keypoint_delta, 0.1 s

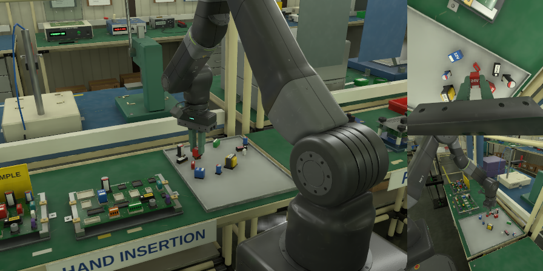R -23 521 1042, 0 100 0, -83 0 56, 19. Camera 588, 0 42 91, 100 1 0

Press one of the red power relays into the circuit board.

R477484480483499508518499492
